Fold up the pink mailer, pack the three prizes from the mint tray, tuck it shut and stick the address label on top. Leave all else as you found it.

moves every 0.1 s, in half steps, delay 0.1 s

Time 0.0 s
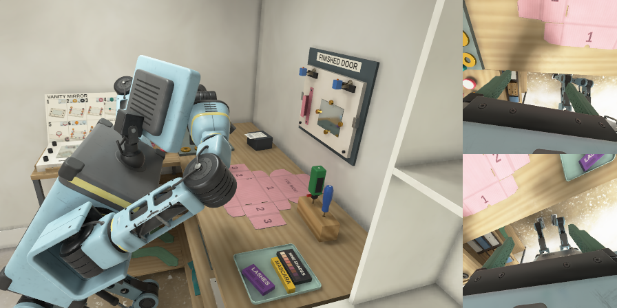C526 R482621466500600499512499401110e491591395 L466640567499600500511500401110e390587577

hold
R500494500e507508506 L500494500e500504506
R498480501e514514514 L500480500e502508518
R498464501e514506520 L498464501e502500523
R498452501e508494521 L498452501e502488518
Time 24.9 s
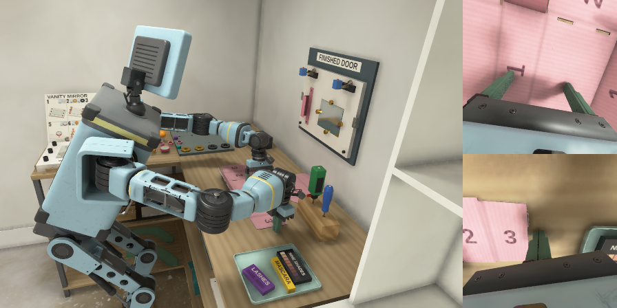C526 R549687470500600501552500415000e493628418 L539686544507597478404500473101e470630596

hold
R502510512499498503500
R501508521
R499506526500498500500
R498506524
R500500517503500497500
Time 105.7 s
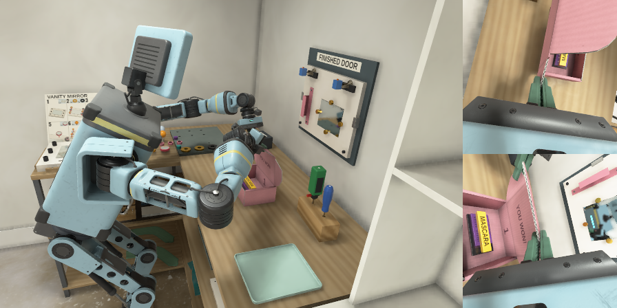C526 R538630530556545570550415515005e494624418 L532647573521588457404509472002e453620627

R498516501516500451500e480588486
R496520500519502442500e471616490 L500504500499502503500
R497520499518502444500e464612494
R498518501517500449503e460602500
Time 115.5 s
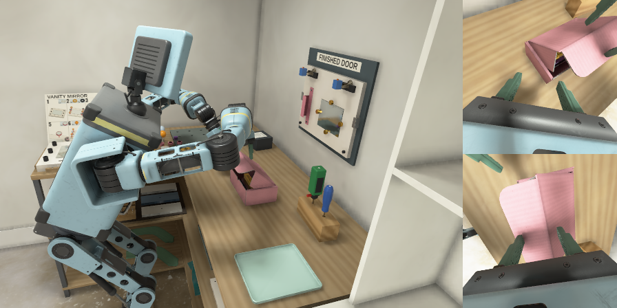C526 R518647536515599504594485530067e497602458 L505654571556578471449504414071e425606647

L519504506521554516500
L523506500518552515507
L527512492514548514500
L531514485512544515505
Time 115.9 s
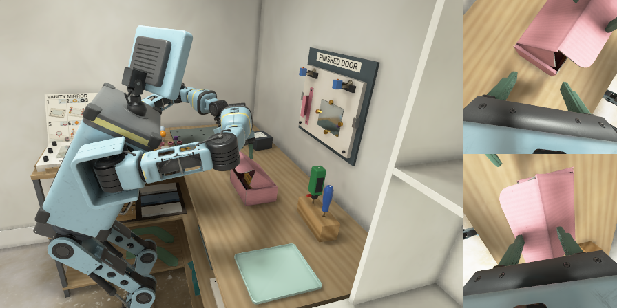C526 R518647536515599505594485530067e497602458 L510656571530589465417507445088e435603641

L535518479509540514500e564502455
L535522474507534512500e563502451
R500502500 L529526474503526509500
L521528475502516506500
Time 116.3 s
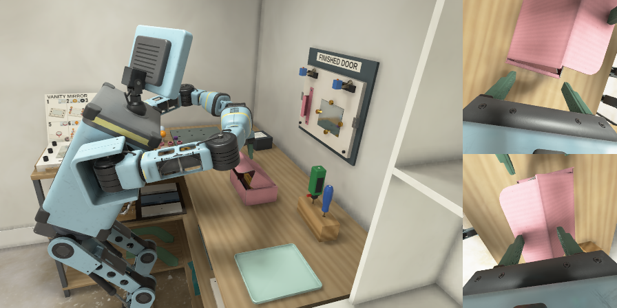C526 R518647536515599505594485530067e497601458 L517659567514592464406501466093e445604633

L510520486
L504506494500502500503
L500500500
hold
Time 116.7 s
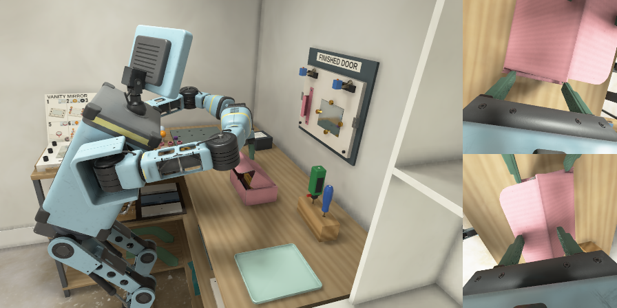C526 R518647536515599505594485530067e497601458 L519663564510593464404499472093e450606629

hold
hold
hold
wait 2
L507518506
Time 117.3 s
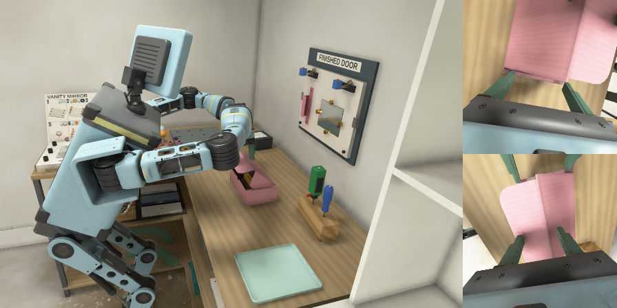C526 R518648536515599505594485530067e497601458 L519663564510593464404499471096e450606629

L514534510500502500500
L512536509
R503500501502500499503 L503526503
R512500504 L500518500
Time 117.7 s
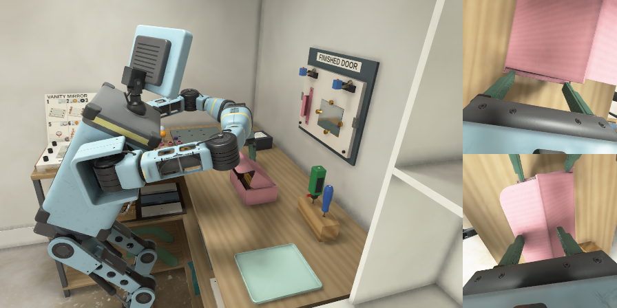C526 R518648536515599505594485530067e497601458 L521668565509593463404499472096e451609628

R522502509500502500500 L500518500
R527514509 L500518500501500502500
R527528509
R529532509
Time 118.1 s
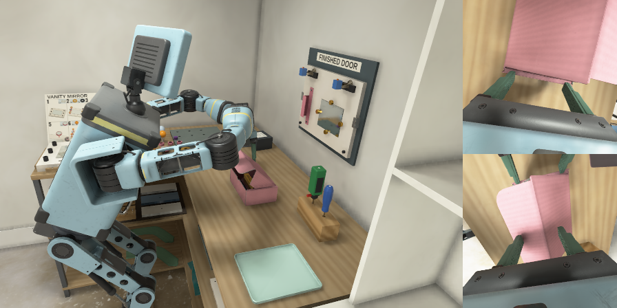C526 R521649537514599505594485529071e497603460 L521669565511592463404500472096e451610629

R529528509501500497484
R526524507503500490500
R522520507505500483472
R517516505505500483500
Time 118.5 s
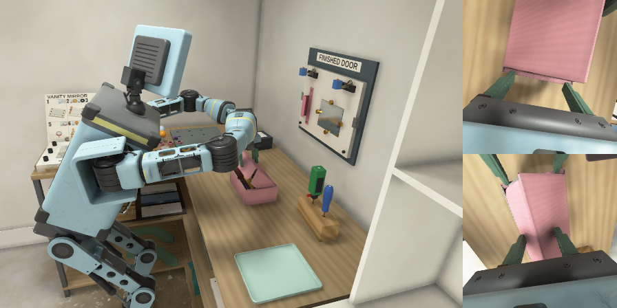C526 R526653539517598506594482529055e497606462 L521669565511592463404500472096e451610629

R514516503505500485490
R514512503503500490490
R511512502500500496506
R502518499502500489500
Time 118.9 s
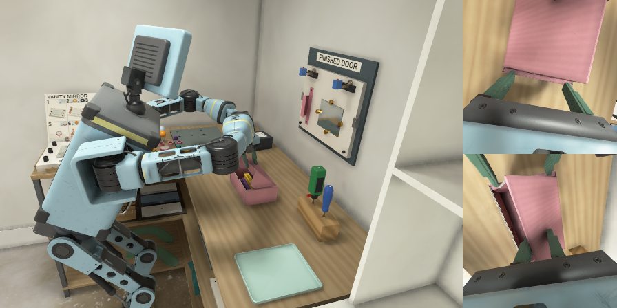C526 R528655539527596509591471528029e498606460 L521669565511592463404500472096e451610629

R490528495505502479517
R481532494508500476500
R481534494509500478500
R488526496505500485497e501500487
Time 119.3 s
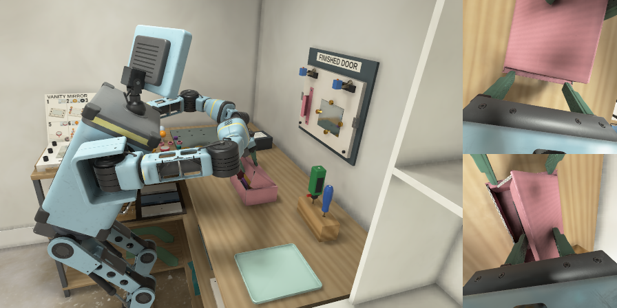C526 R526659539539591512587459527051e498607456 L521669565511592463404500472096e451610629

R495512498e500494494
Re500498500
Le501496497
hold
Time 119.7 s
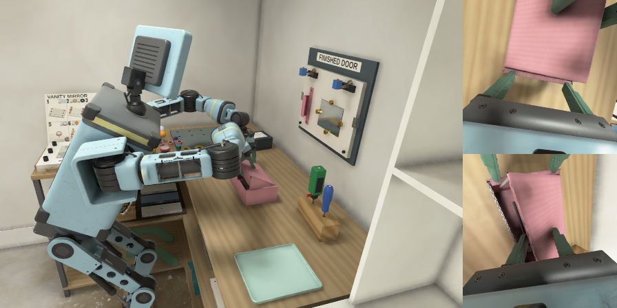C526 R525662538546588514584452526049e499607454 L521669565511592463404500472096e451610629

hold
hold
R495510498500500500504
R490516497499500503511
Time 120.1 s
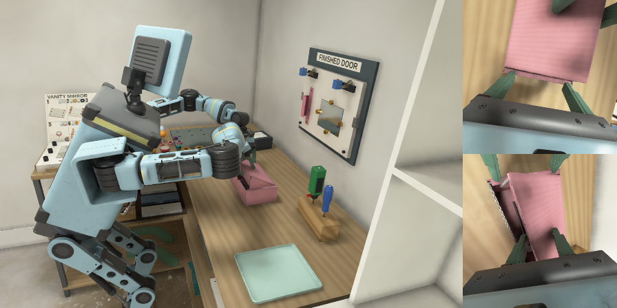C526 R525662538546588514584452526049e498607454 L521669565511592463404500472096e451609629

R489514493490500529500
R485510493480500561514
R480508492475500577500
R476510494478500574518
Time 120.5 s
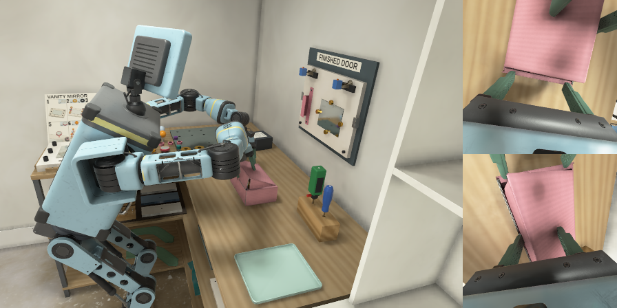C526 R522663537527596508592472528074e498609457 L521669565511592463404500472096e451609629

R475520494486500543500 L499518503
R481528494495500515507
R485526495
R490518497498500505500
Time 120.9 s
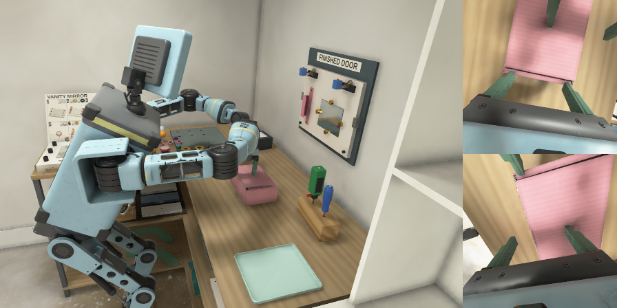C526 R518666536494600499595506529097e498613464 L521669565511592463404500472096e451609629

R495512498
hold
hold
R495492498 L498510501
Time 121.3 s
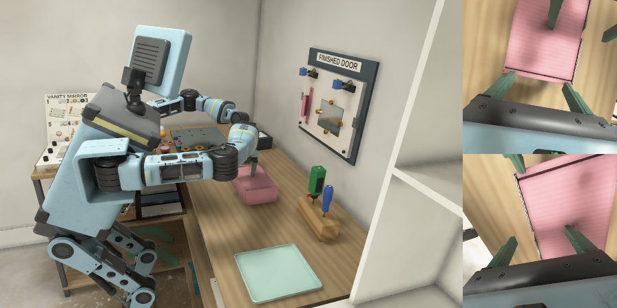C526 R517668536494600499595507529097e498614463 L521669565511592463404500472096e451609629

R497474497497502503490 L499500498
R507458489499516503500 L499484496
R516450479503532501473e502470478 L497466503503498501482
R526454465504550499500e504468464 L493446534506496498500
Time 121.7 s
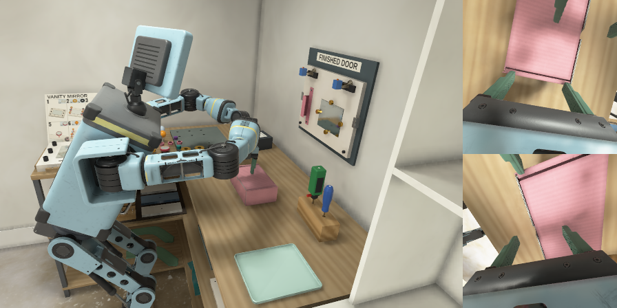C526 R517661534492600499597508521080e498612463 L521667565510593464404500472096e451609628

R530464459504560499480 L488438572509496495472
R532472459504566500500 L487444598515494488500
R532480459503568503480 L490462612520492486490
R534478458503568503500 L492468618525492482500
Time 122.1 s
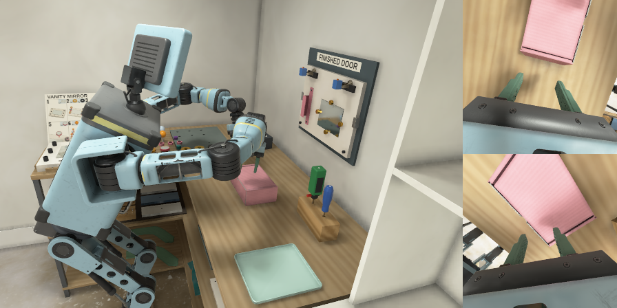C526 R524654525493600505597508476046e498607453 L519655582518595473406509468058e443602634

R535482455503568503479e499488456 L493476620527490481492e440484535
R535484455504568505500e499488456 L494482624528488479500e440488533
R533484456505568507479e497494458 L496486623528488479494e441496530
R534484458507568506500e497492458 L497488620528488477500
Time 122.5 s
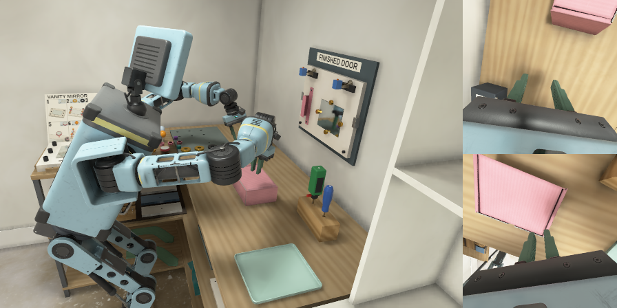C526 R531649516494599512572513432011e498605444 L518649608534594494411530465042e430600643

R530490461505562507500 L498496616528488477493
R519494476502538506500 L498500611527490475500
R507498491501514502500 L496504606526490471495
L495516598525490469500e444524521
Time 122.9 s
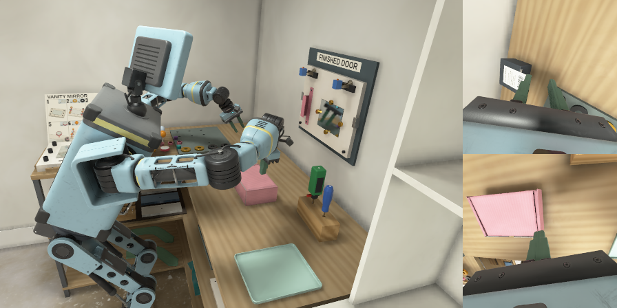C526 R536647509495598517542518411000e498604436 L518648633551585515422553466030e418603649

L498524586524492468500
L499534562522494466500
L497544539517496470500
L498528518508500482500
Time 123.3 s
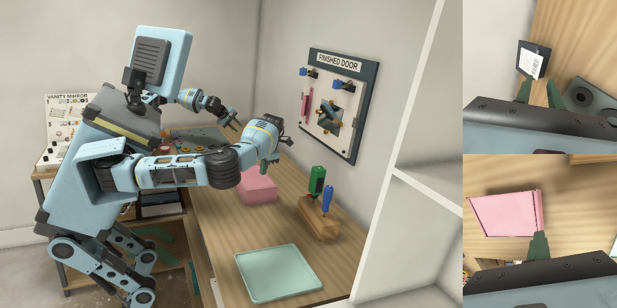C526 R536647509495598517542517411000e497604436 L517655650568567531439575473029e406609653

hold
L502498499501500497500
R500500500 L502500499
hold
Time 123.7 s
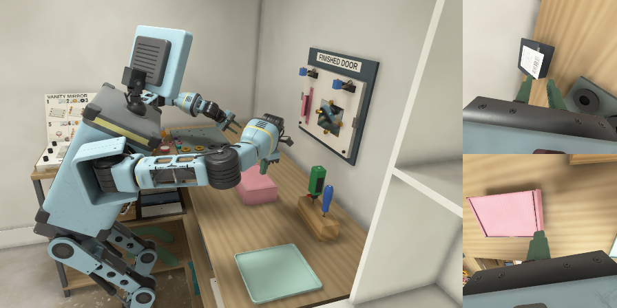C526 R536647509495598517542517411000e497604436 L517657651572562532444579475029e404612654

L500502500501500497500
L505512502507500485500
L509524507515500471500
L512530509518500463497
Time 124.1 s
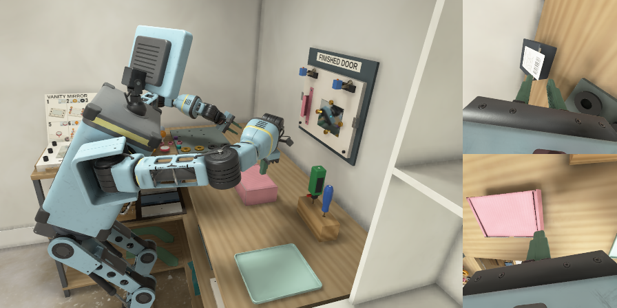C526 R536647509495598517542517411000e497604436 L518658651576555534450584478029e403613654

L518530508518502461500
L522528509518502463500
L532524512513502472500
L542518516506500483500
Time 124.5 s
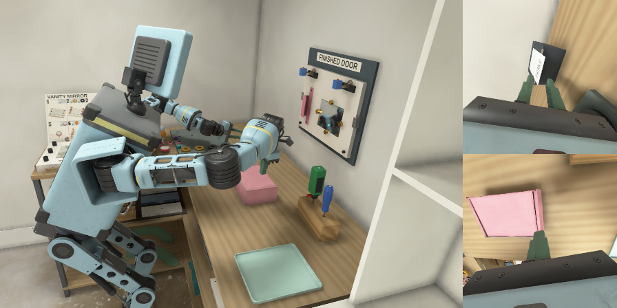C526 R536647509495598517542517411000e497604436 L522665653588528539475596489026e404620654

L544512520504500492500
L539506520503500497497
L531504516
L525502510500500500495
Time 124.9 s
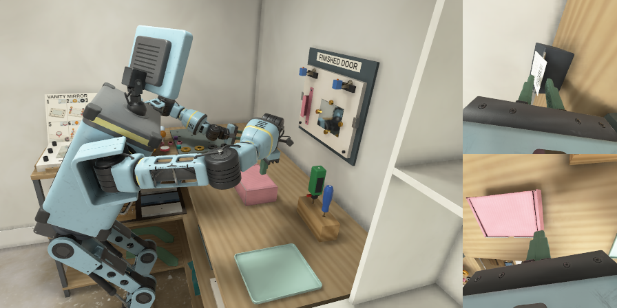C526 R536647509495598517542517411000e497604436 L531667657590521539480598492023e412624652

L513502506
L503500501500500500495
hold
L500498500500500500496
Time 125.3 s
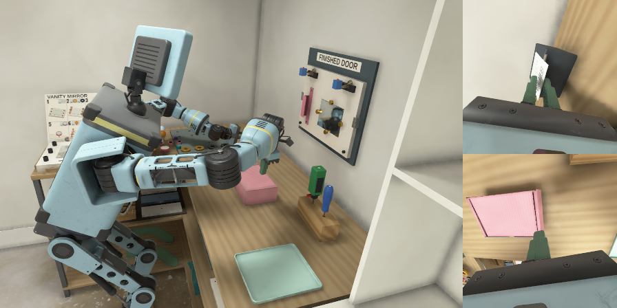C526 R536647509495598517542517411000e497604436 L534668658590521539480598492013e415625651

hold
L500500500500500500497
hold
L500502500500500500497
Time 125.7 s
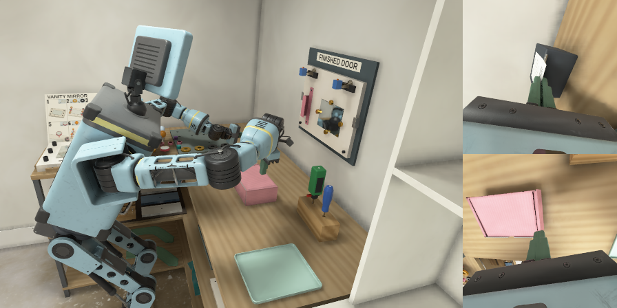C526 R536647509495598517542517411000e497604436 L534668658590521539480598492002e415625651

hold
hold
hold
L498504501
L498500501
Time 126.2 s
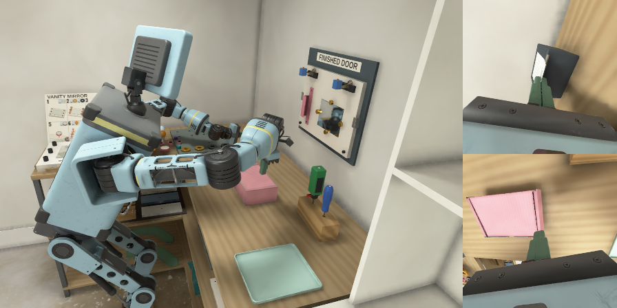C526 R536647509495598517542517411000e498604436 L534667658590520539481598492000e415625651

L500494500
L500484500
L505470502
L508464504
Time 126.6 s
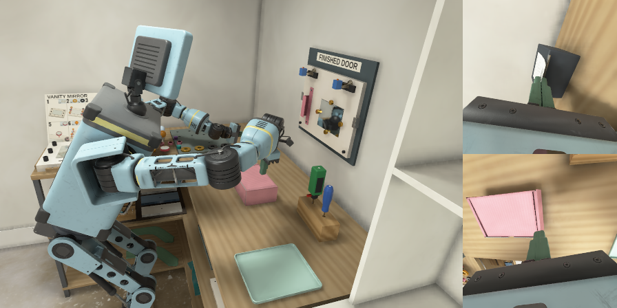C526 R536647509495598517542517411000e498604436 L534665658590521539480598492000e415624651

L505458502498500505500
L504454494495502510500
L507454455495518515500
L511456415495536517500
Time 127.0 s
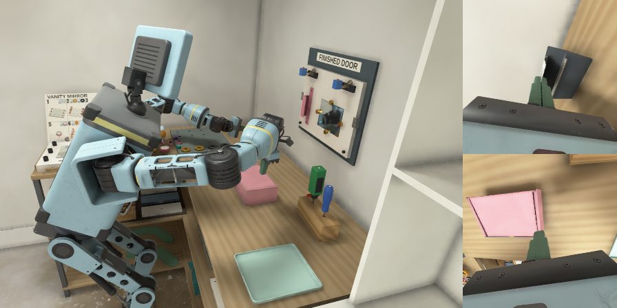C526 R536647509495598517542517411000e497604436 L535656658589525538477597490000e414620652

L511462391495546517500e498456501
Re502500499 L510470383497550514500e507454495
L508480378497552510500e514458491
L507488374498556505500e523456487
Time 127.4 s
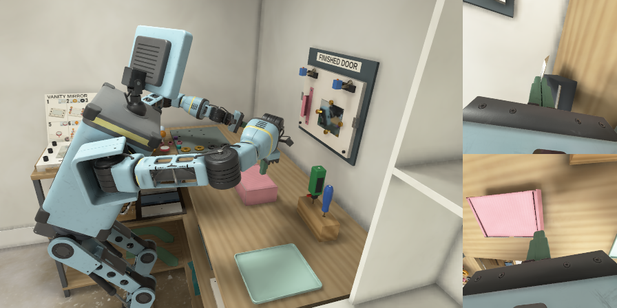C526 R536647509495598517542517411000e497604436 L537648637592537509463593498000e413611651

L504494371499556503500e532448482
L500500372498556501500
L498498373499554498500
L494498374500552500500
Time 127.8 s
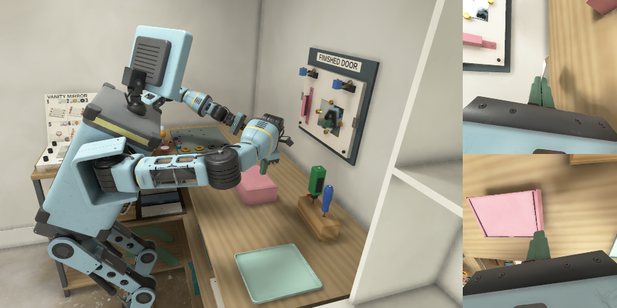C526 R536647509495598517542517411000e498605436 L537647609587539470462592512000e420600648

L489500376500552500500e557454458
L486500381500552500500e551482466
L484506387498550501500e550508473
L483506391498548501500e549520476
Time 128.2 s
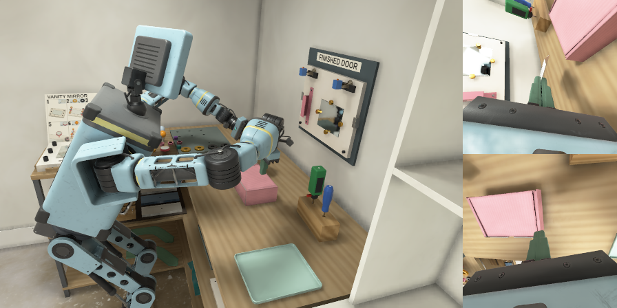C526 R536647509495598517542517411000e498604436 L535647579566539436472592527000e434592638

L484506399497544499500e546530479
L483508406497540497500e544536480
L482512417497536497500e542530476
L485512425495532498500e542520470
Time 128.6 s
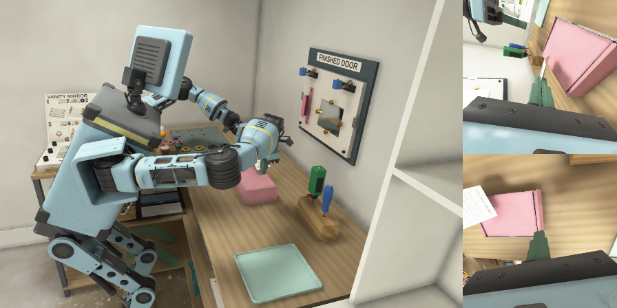C526 R536647509495598517542517411000e498604436 L531648560545538419481593532000e442597634

L487512436495526498500e536518472
L488512449497522499500
L492506471497512499500
hold
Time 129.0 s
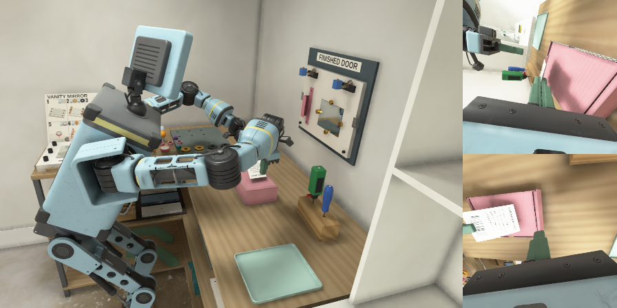C526 R536648509495598517542517411000e498605436 L528651546528535410489594533000e450601628

L500500500500500500500
hold
R500502504 L502502499
R494508530493506498500 L503516501
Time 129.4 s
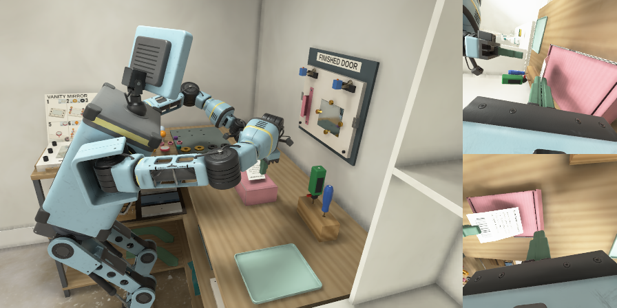C526 R536647509495598517542517411000e498604436 L527651544526534410490594533000e450601627

R488516560486512497500 L502530506
R485528574482514496500 L502534510
R486538571483514495500 L500532511
R487550558488510496500 L497530510
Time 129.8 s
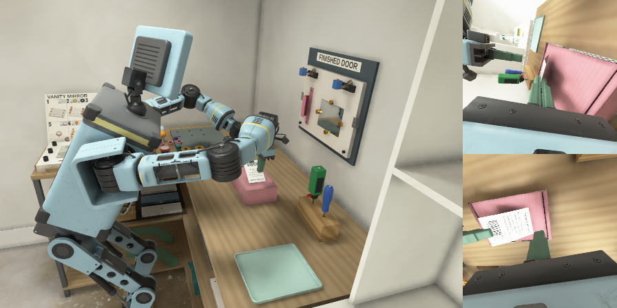C526 R534651520497600508536509407000e498604448 L528656545526534410490594533000e451605627

R489556545490508497500 L498532511
R492556531493504498500e496520536 L498528511
R496552518497502497500e498518518 L497522510
R500538506e501514508 L498510505
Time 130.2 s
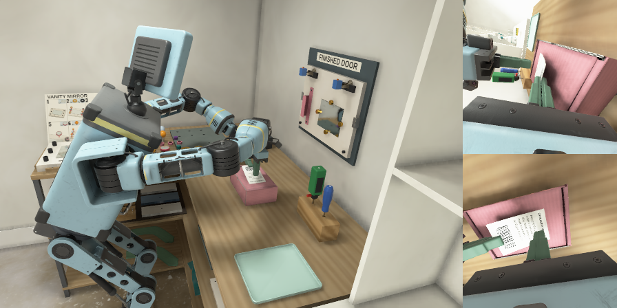C526 R532663530500600500530500405000e498608461 L527663547526534410490594533000e451609628

R499526503
R500520500 L499502498
R499516498 L499502498500500500513
L499500498
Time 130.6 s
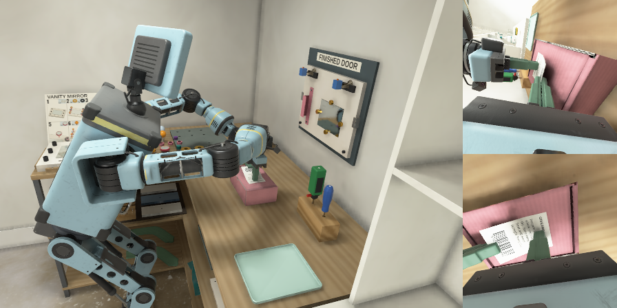C526 R532668531501600500529500404000e498611462 L527664548526534410490594533000e451610629

R499516498 L499496503
R499516498499500503500 L495490521
R499512498499500503510 L488482543500500500507
R500498500499500503509 L481470569
